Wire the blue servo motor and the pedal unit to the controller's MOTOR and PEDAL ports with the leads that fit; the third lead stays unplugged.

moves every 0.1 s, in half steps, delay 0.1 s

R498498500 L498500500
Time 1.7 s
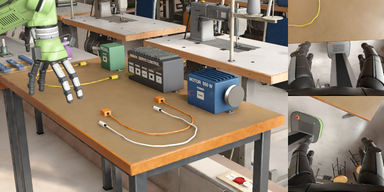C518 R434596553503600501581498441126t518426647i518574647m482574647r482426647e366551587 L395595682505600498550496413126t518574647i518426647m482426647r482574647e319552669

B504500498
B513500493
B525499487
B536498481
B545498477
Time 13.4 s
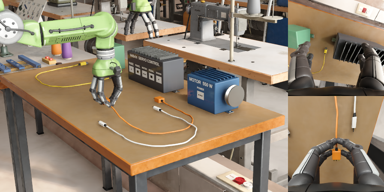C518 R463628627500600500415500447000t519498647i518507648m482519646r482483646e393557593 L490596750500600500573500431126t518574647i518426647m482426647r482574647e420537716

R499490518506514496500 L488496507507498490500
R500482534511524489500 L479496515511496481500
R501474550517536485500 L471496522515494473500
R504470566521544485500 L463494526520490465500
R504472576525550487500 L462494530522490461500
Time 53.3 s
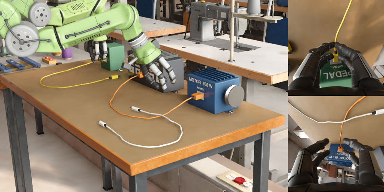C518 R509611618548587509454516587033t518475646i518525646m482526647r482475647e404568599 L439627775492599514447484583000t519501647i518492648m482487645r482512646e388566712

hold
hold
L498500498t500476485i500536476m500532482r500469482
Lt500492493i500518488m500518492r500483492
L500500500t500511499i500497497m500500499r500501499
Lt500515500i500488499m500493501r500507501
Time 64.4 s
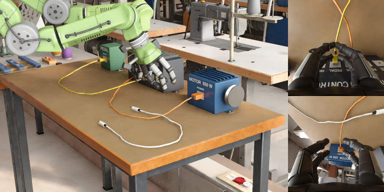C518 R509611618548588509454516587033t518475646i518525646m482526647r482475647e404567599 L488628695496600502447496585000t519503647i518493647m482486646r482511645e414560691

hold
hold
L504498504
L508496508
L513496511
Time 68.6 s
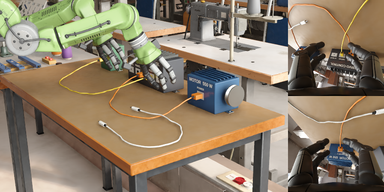C518 R509611618548588509454516587033t518475646i518525646m482526647r482475647e404567599 L467610682548588498463522590059t519538646i518463647m482462647r482538647e363574689

hold
hold
R496502504504506502500t500496500i500503500m500503500r500497500 L492498504
R493504512508512504500 L487498513500496500500
R489510523514524507500i500503500 L481500527500492500500
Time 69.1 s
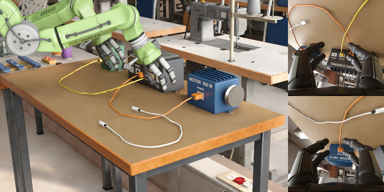C518 R509612619547588510458513590038t518473646i518527646m482527647r482473647e405567599 L466610683547588498462522590059t519538646i518463647m482462647r482538647e362574689

R486514531521536509500 L476500537500490500500
R480516539525546513500 L472498540500488502500
R475512545529552514500 L472498540500488502500
R471508546529554516500 L480500531500490500500
R466506544527554519500 L485500519500494500500
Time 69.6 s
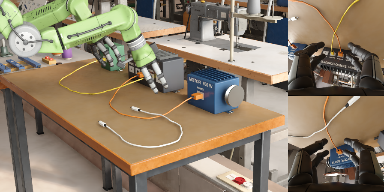C518 R503616630540591511499488599041t518472646i518528646m482529647r482472647e405568599 L460610693547588502454523586059t519538646i518463647m482462647r482538647e356573689

R464504542523554521500
R458506538519552523500
R454514531512550529500
R449522525506548534500
R449530521498544536500
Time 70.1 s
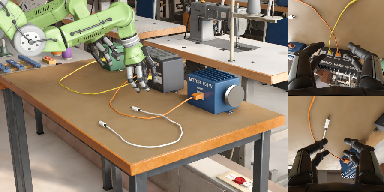C518 R491619640523597508550481585041t518472646i518528646m482529647r482472647e408568601 L459610694547588503453522585059t519538646i518463647m482462647r482538647e355573689

R451534517494540536500
R461536510494532530500
R472534506495522522500
R482528503497512512500
R492520500
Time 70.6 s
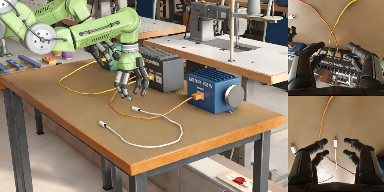C518 R482629642500600500573500569041t518472646i518528646m482529647r482472647e414568604 L459610694547588503453522585059t519538646i518463647m482462647r482538647e355573689

hold
hold
hold
R498510502500500502500t500504500i500495500m500494500r500505500
R496522502
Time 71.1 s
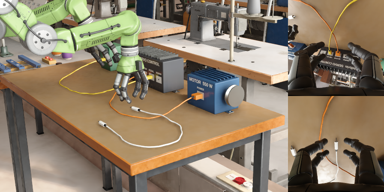C518 R482631643500600500573500569039t518472646i518528646m482528647r482472647e415568605 L459610694547588503453522585059t519538646i518463647m482462647r482538647e355573689

R496530502500502500500t500504500m500494500r500505500
R496534502t500504500i500495500m500494499r500505500 L498498500
R498528502t500504500i500496500m500494499r500505500
R498518498t500504500i500496500m500495500r500505500
R498508498t500504500i500495500m500496500r500505500
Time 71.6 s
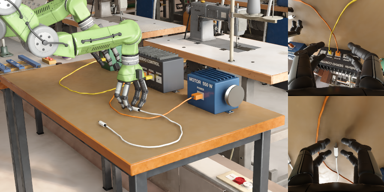C518 R481638643499600500573500568025t518479646i518521646m482518646r482480647e415570605 L459610694547588503453522585059t519538646i518463647m482462647r482538647e355573689

Rt500504500m500496500r500505500
Rt500504500i500496500m500495500r500505500
R498502500t500504500i500495500r500505500
Rt500504500m500496500r500505500
Rt500504500i500495500m500495500r500505500
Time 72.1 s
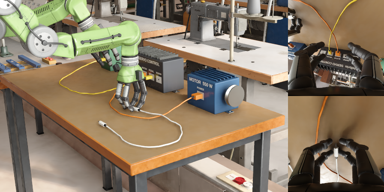C518 R481639643500600500573500568013t518485646i518514646m482513646r482486646e415570605 L459610694547588503453522585059t519538646i518463647m482462647r482538647e355573689

Rt500504500i500495500r500505500
Rt500504500i500495500m500501500r500501500
Rt500504500i500495500m500501499r500500499
Rt500504500i500495500
Rt500504500i500495500
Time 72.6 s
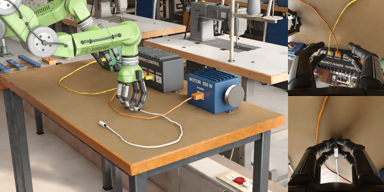C518 R481639643500600500573500568000t518492646i518508646m482513646r482487646e415570605 L459610694547588503453522585059t519538646i518463647m482462647r482538647e355573689

Rt500504500
Rt500502499i500496498m500496499r500504499
Rt500510494i500484491m500484493r500516493
Rt500519489i500472482m500471485r500529485
Rt500524485i500466476m500465478r500534478
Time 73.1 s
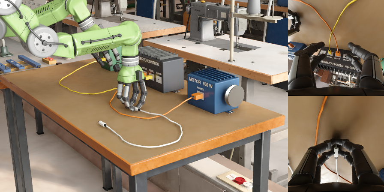C518 R481639643500600500573500568000t518494645i518505645m482511645r482489645e415570605 L459610694547588503453522585059t519538646i518463647m482462647r482538647e355573689

Rt500523486m500466479r500533479
hold
hold
R498490498
R498480498
R500464500
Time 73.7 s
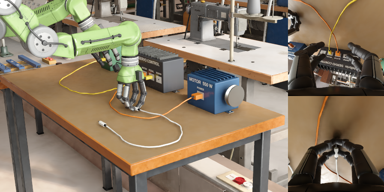C518 R481638643500600500573500568000t518495645i518504645m482511645r482490645e415570605 L459610694547588503453522585059t519538646i518463647m482462647r482538647e355573689

R498456500
R498462500
R498474500
R500486500
hold
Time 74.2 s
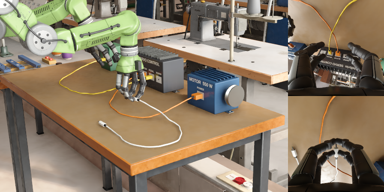C518 R481629643500600500573500568000t518495645i518504645m482511645r482490645e414568604 L459610694547588503453522585059t519538646i518463647m482462647r482538647e355573689

Rt500516490i500475484m500474485r500525486
Rt500509494i500484491m500482492r500517492
Rt500502498i500494497m500492497r500507498
Rt500498500i500501500m500498500r500501500
Rm500497499
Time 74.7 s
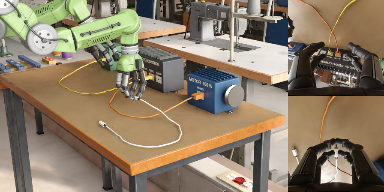C518 R481629643500600500573500568000t518493645i518504645m482512646r482489646e415568605 L459610694547588503453522585059t519538646i518463647m482462647r482538647e355573689

Rt500499500
Rr500503499
Rt500510495i500485492m500482492r500518492
Rt500520488i500473481m500470482r500530482
Rt500521487i500472480m500468480r500532480
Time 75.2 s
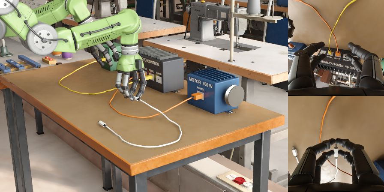C518 R481629643500600500573500568000t518493644i518504644m482511646r482489645e415568605 L459610694547588503453522585059t519538646i518463647m482462647r482538647e355573689

Rt500513492i500481488m500476487r500523488
R502498498t500506497i500491496m500486494r500513495 L496500502502498500500
R516496497500504500500t500498500i500501500m500496498r500503499 L492500506502496500500
R534496498500506500500t500497501i500504502m500498500r500502500 L487500515500494500500
R556504497500510500500i500503501m500497499 L480498529500490502500
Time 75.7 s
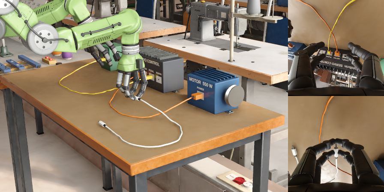C518 R484629643500600500574500567000t518491644i518505644m482512646r482489646e418568606 L458610695547588504451522585059t519538646i518463647m482462647r482538647e354573689

R568516496500512500500t500501500i500499500m500494498r500506498 L474498538500488502500
R566528496500512498500t500512494i500483491m500479490r500520490 L474498540500486500500
R550536497500510498500t500521488i500471480m500467480r500532480 L476500535500486500500
R528534496t500520488i500472480m500467479r500532480 L481498527502490500500
R510526497t500513493i500481489m500476487r500523488 L487498515502494500500
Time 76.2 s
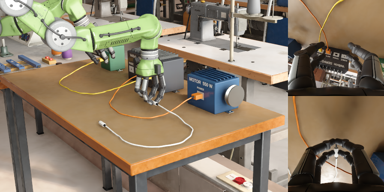C518 R500635642499600500580501559000t518493643i518503643m482511646r482490645e430567610 L452610705545589509442522578059t519538646i518463647m482462647r482538647e350572687

R502516498t500505497i500491495m500485493r500514494 L492500504
R498508500500502498500t500498500i500501500m500495498r500504498
Rt500496501i500504502m500498499r500502500
hold
Rt500501500i500499500m500494498r500506498
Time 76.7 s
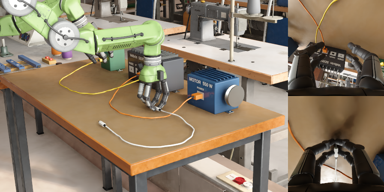C518 R500639642500600500581500559000t518490644i518506644m482512646r482488646e431568611 L451610706545589510440521577059t519538646i518463647m482462647r482538647e349572686

Rt500512494i500484490m500480490r500520490 L498498500
Rt500522489i500471481m500468481r500532481
Rt500521488i500471480m500466479r500534479
Rt500513493i500480488m500474486r500525486
Rt500508495i500485491m500478489r500521489
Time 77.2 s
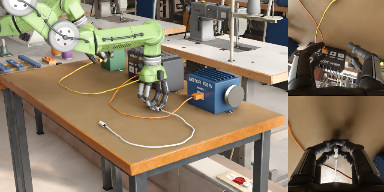C518 R500639642500600500581500559000t518494643i518504643m482511645r482490645e430568611 L451610706545589510440521577059t519538646i518463647m482462647r482538647e349572686

Rt500492500i500504500m500495497r500505497
Rt500474503i500527504m500515501r500485501
Rt500469503i500535505m500522501r500478501
Rt500477502m500524501r500476501
Rt500491501i500516501m500513501r500487501
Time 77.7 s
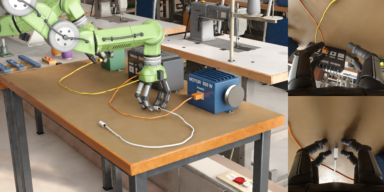C518 R500638642500600500581500559050t518464646i518530647m482529646r482471646e431568611 L451610706545589510440521577059t519538646i518463647m482462647r482538647e349572686

Rt500500501i500508500m500504500
Rt500502500
Rt500502500i500503500r500501500
Rt500502500i500501500
Ri500499500
hold
Rt500501500i500498500
R498500498
Ri500497500r500502500
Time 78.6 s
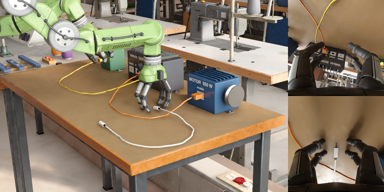C518 R500639642500600500581500559052t518466647i518534646m482533646r482467647e430568611 L451610706545589510440521577059t519538646i518463647m482462647r482538647e349572686

Rt500501500i500496500
hold
Ri500497500
R498498500
R498492500i500498500
R500480500r500499500
R500466498502500496500i500501500
R498450498505500490500
